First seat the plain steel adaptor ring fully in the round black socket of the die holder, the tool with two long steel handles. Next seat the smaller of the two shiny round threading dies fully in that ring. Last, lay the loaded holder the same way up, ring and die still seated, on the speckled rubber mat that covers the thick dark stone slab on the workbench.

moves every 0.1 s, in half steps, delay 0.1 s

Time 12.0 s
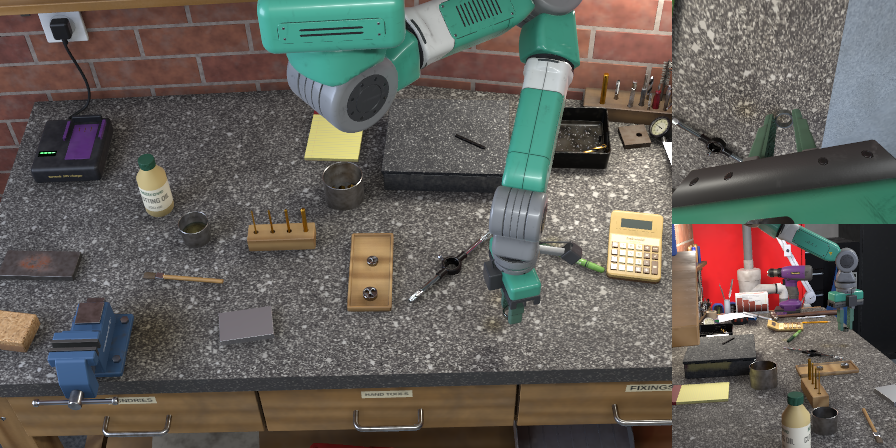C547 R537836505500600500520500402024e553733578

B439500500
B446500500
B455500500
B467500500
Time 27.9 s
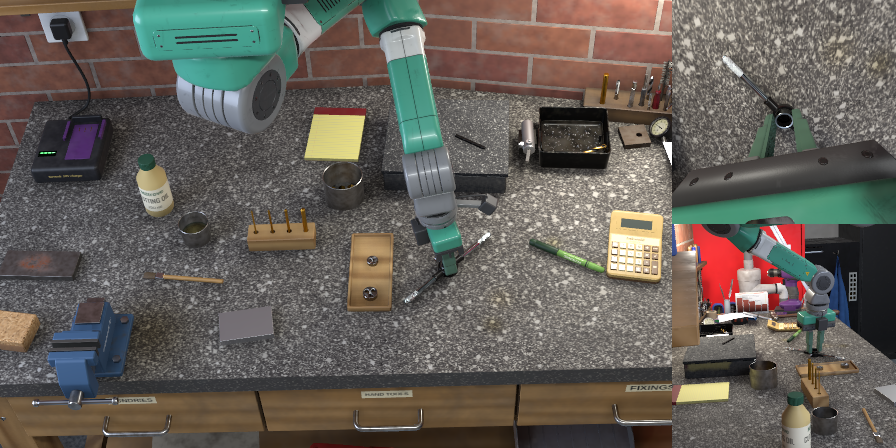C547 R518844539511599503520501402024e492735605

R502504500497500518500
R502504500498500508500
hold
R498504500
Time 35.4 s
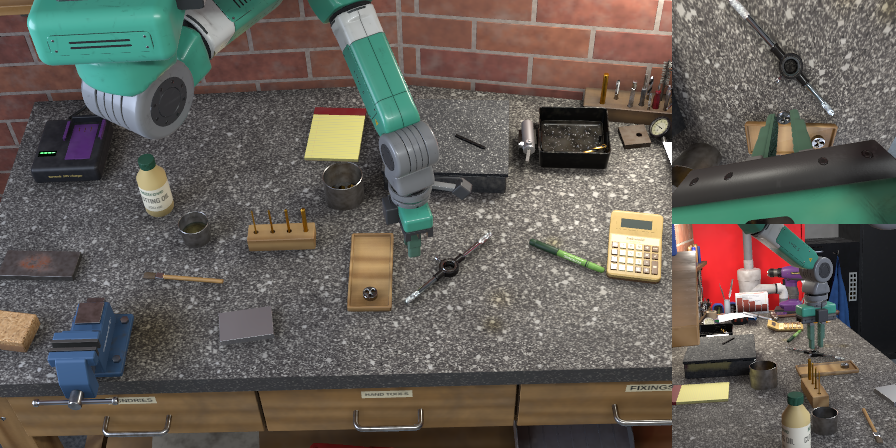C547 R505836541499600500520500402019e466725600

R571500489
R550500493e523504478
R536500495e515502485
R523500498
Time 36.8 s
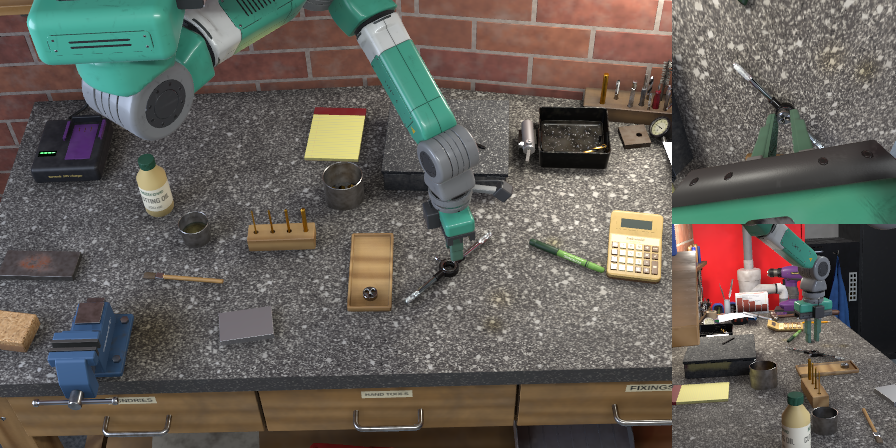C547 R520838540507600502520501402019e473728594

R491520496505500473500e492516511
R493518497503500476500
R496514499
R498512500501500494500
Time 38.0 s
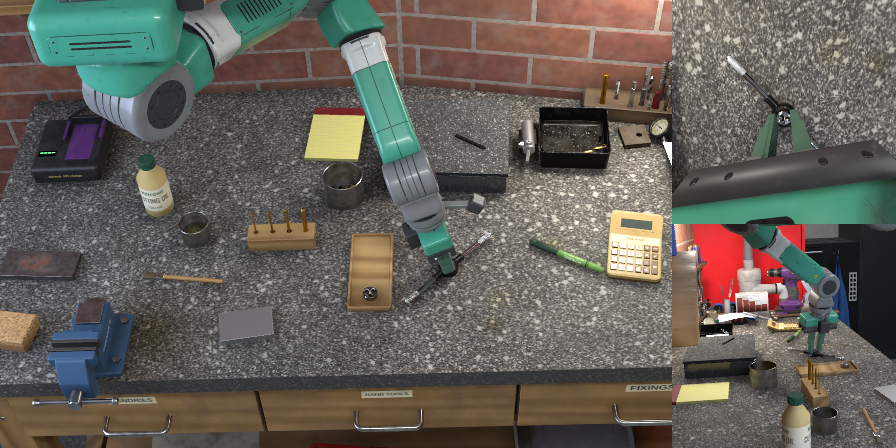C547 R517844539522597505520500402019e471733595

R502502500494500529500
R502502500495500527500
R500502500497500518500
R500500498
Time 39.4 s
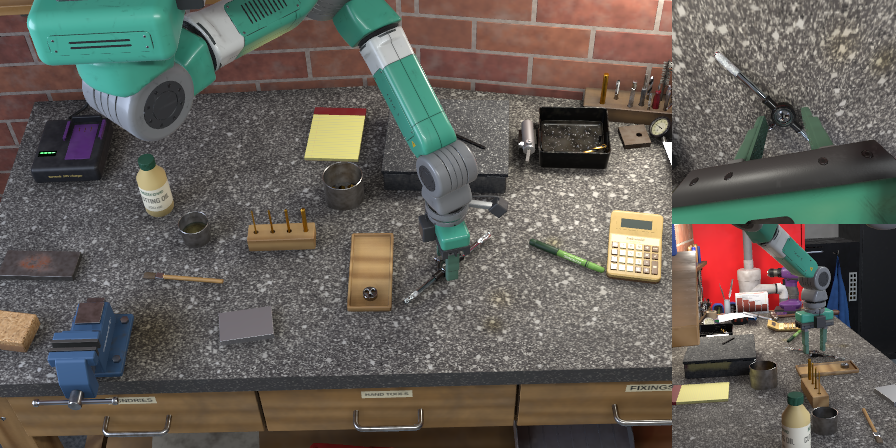C547 R518845539500600500520500402048e475732591

R506506501
R506510501500504500500
R504512503500506500500
R502510502
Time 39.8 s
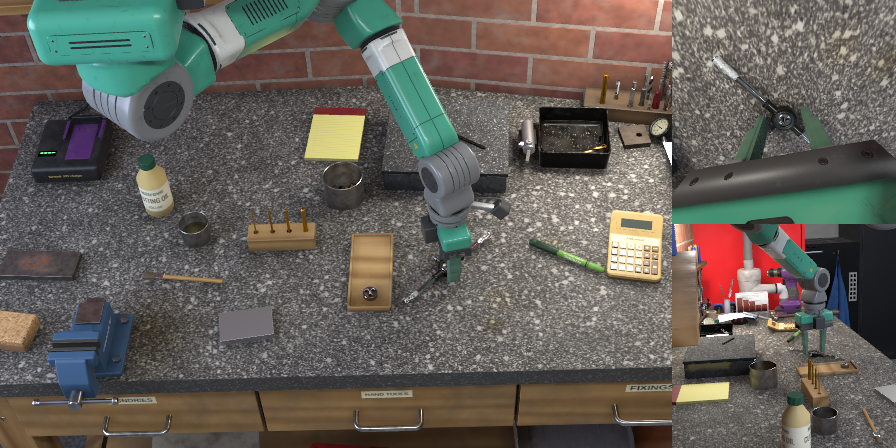C547 R518846539500600500518500402048e476733591

R500508500
hold
hold
hold
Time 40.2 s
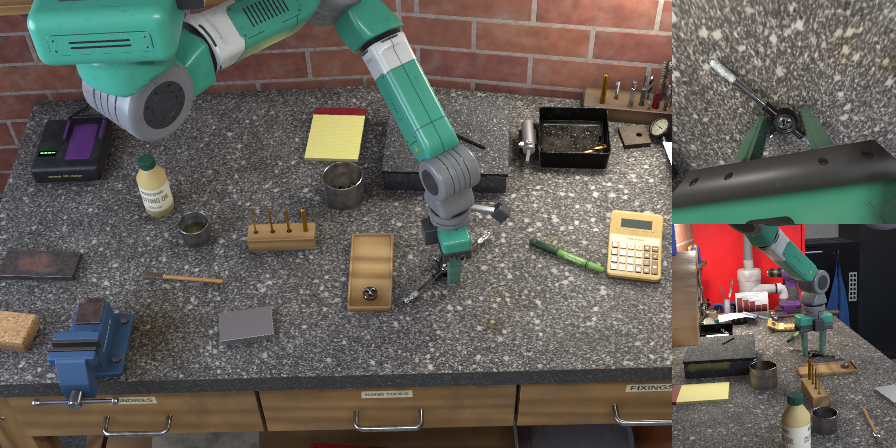C547 R519847539500600500516500401048e476734591

R500500500500502500460
R500500500500502500460
R500500500500500500460
hold
hold
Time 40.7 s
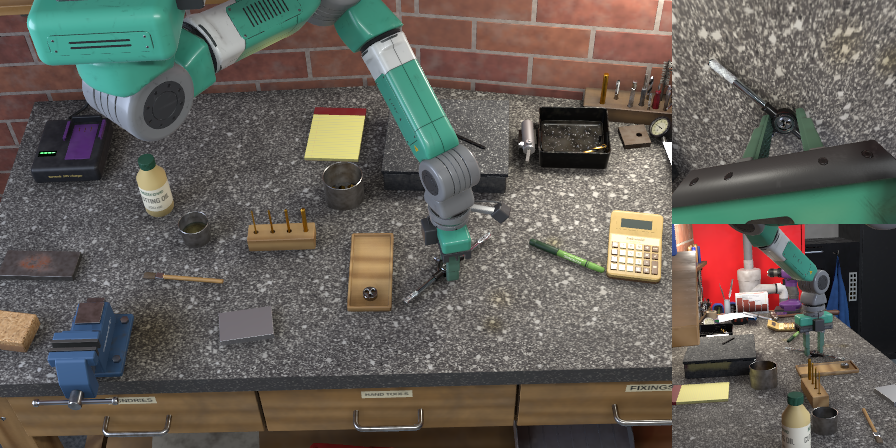C547 R519847539500600500516500401034e476734591

hold
R500496500
R500486500e503482496
R500468500e503464496
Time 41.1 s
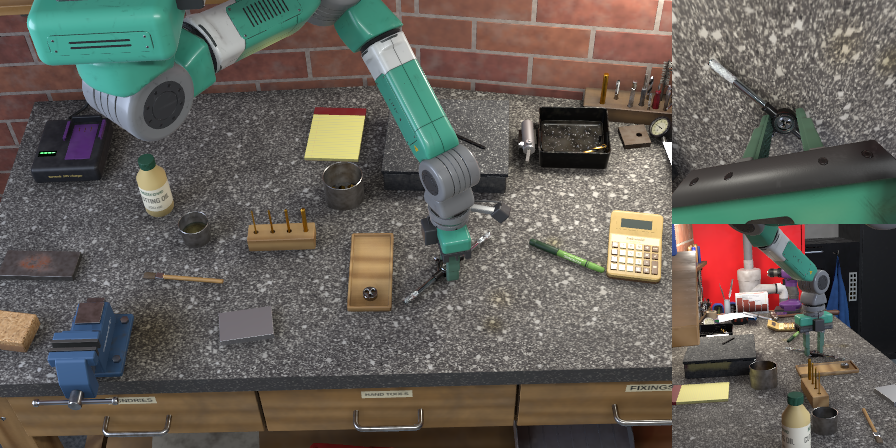C547 R518847539500600500516500401034e476734591

R502452500e501450496
R500442500e500444500
R500436500e498438502
R500434500e498440502
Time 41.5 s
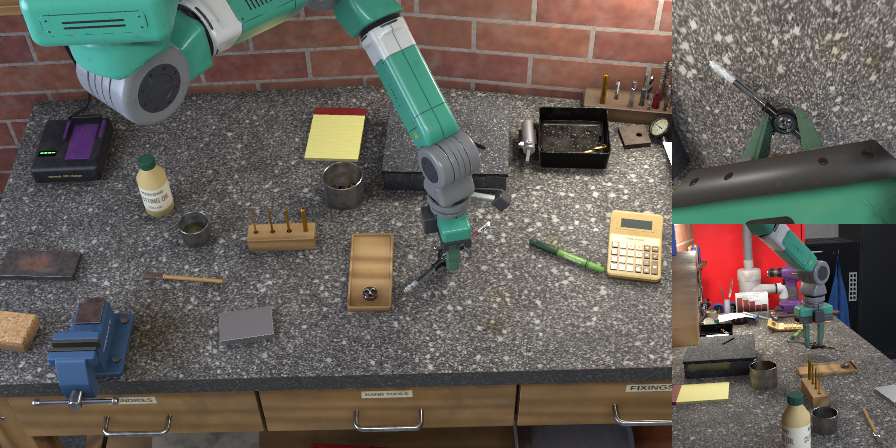C547 R518839539500600500516500401034e476725590

R500440500e498444500
R500448500e500450500
R500452500e500452500
R500460500e500458498
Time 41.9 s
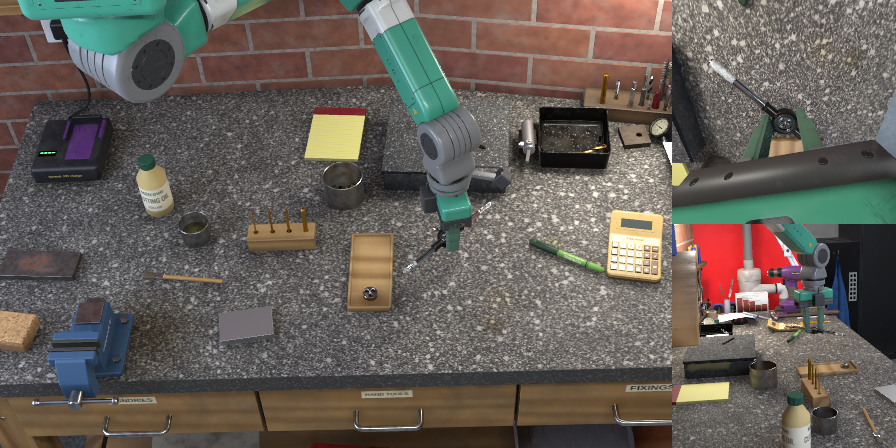C547 R518827539500600500516500401034e476713591

R502472500e503468496
R500488500
hold
hold
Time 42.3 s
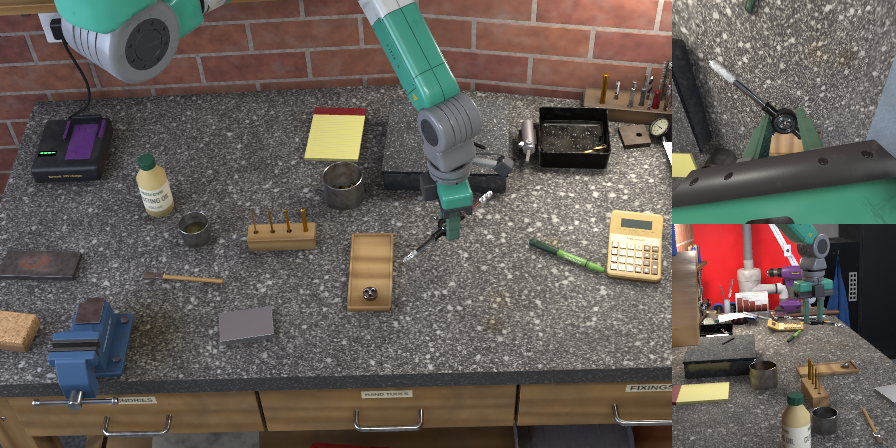C547 R519821539500600500516500401034e476707590

hold
hold
R502498511500506500500
R501498525500514500500
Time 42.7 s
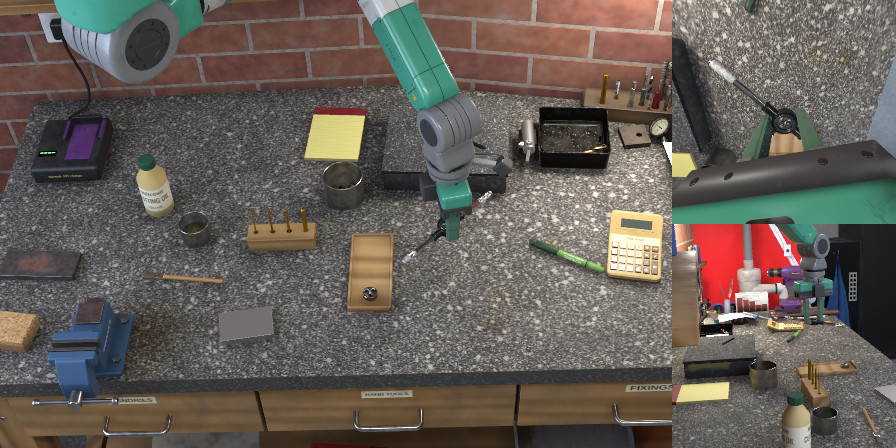C547 R518821539500600500516500401034e476707590

R504500544500520500500e474512528
R503500558500524500500e465518536
R506500576500526500500e460510539
R507500593500528500500e463494536
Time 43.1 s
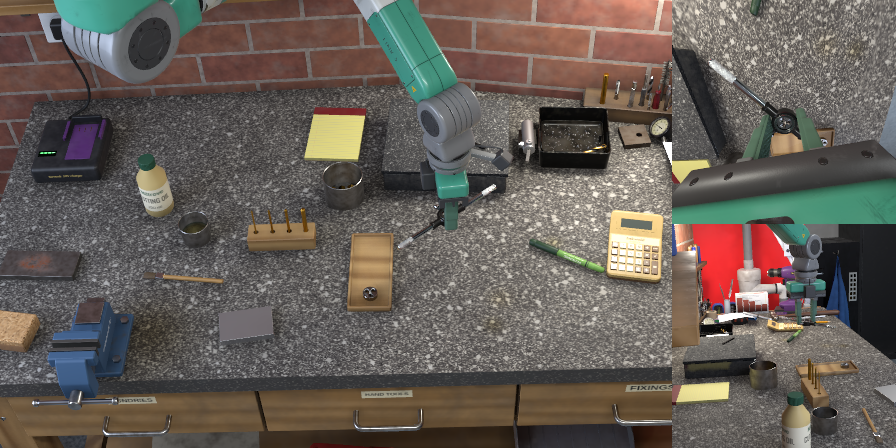C547 R519821546500600500503500400034e471709595

R506502605500528500500e463492534
R507500611502528500500e452508540
R508500616502528500500e445522540
R507504613500528500500e448524535
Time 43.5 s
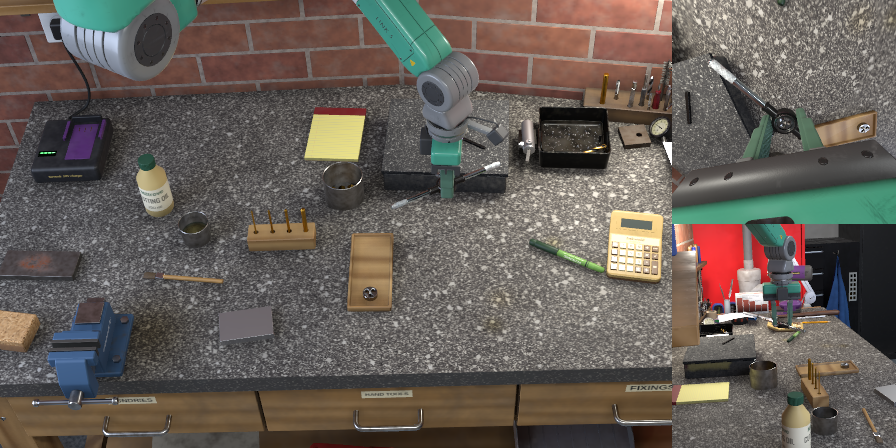C547 R520822566500600500484500401034e463709602

R509510603500528498500e465516522
R507520591500528498500e479518512
R503530568502530500500
R501536545502530500500
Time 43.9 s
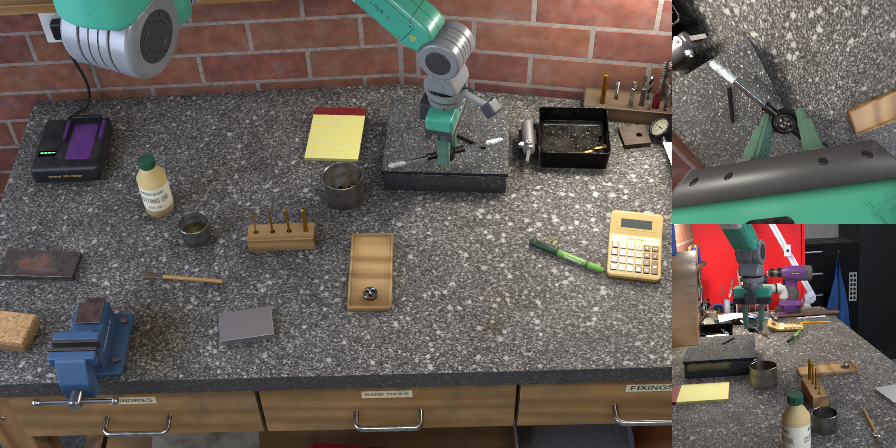C547 R521824587500600500465500406034e455713608

R502534521500528500500
R502528509500526500500
R502516500500520498500
R500510498500512498500
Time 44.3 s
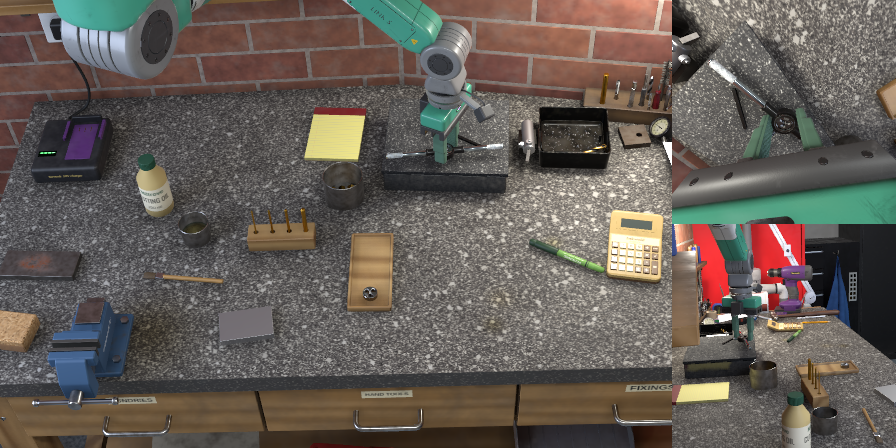C547 R521831594500600500447500415034e454719607

hold
hold
hold
hold
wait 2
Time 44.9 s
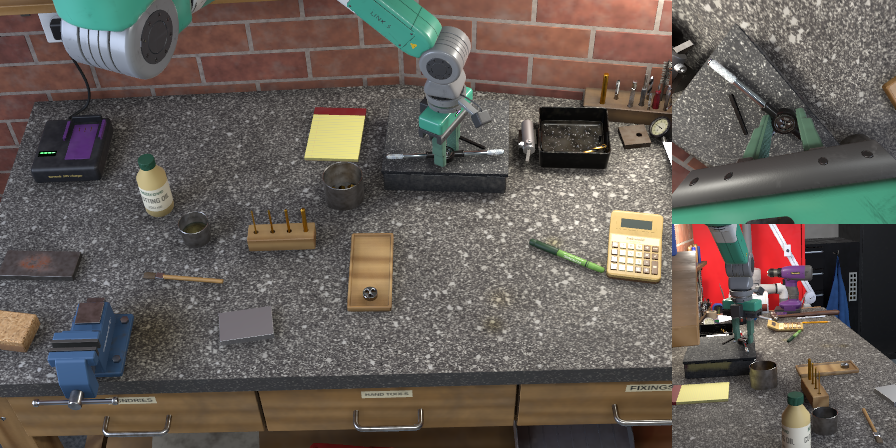C547 R521832593501600500443501418034e454720607

R502498500
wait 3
R500502500
R500506500
R500510500e496518499
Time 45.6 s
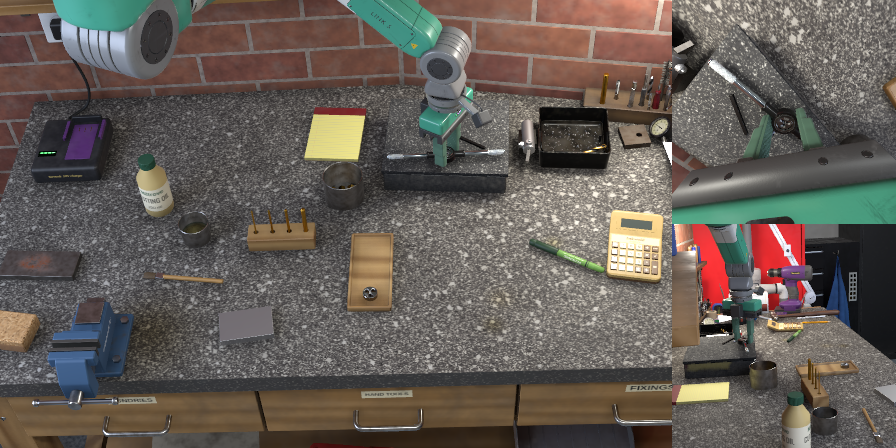C547 R521832593501600500443501418034e454720607

R500510500e492526500
R500512500e494524499
R500512500
R500498500
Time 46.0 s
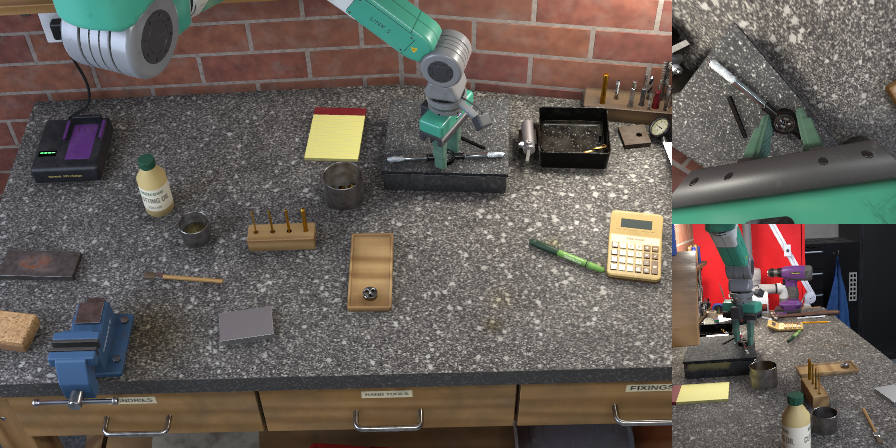C547 R521834593500600500443500418034e453724607

hold
hold
hold
hold
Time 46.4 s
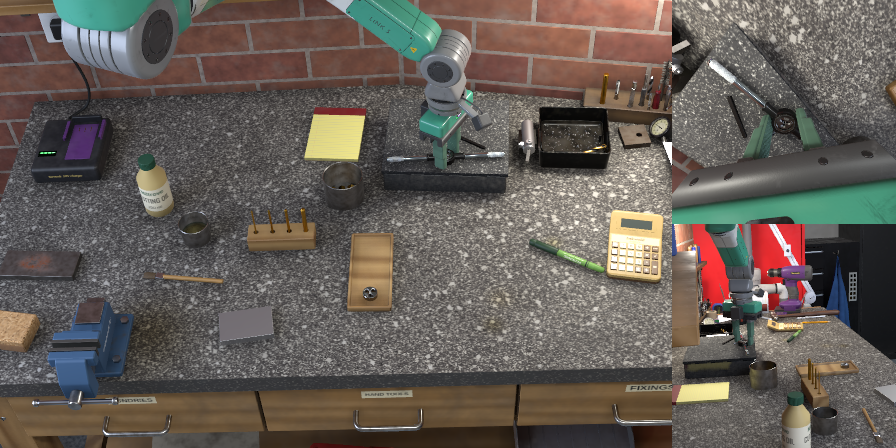C547 R521834593501600500443501418034e453724607

hold
R502500500500500500514
hold
hold
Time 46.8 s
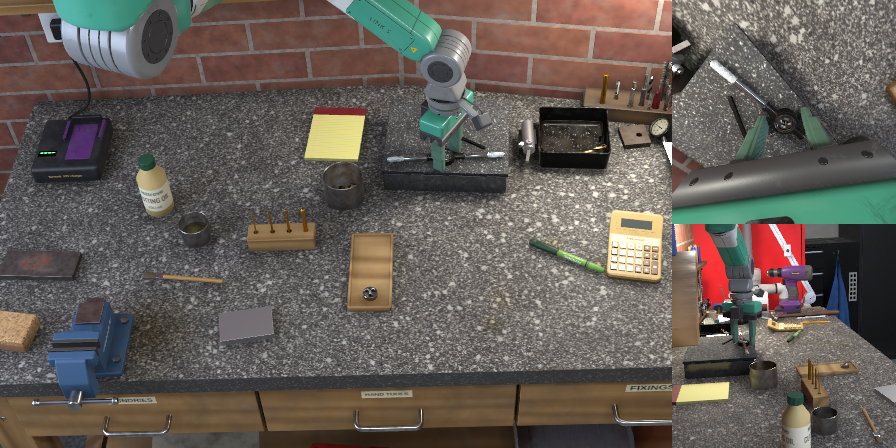C547 R522834593501600500443501418048e453724607

hold
R500498500
R500490500
R500478500
R500462500e496468509
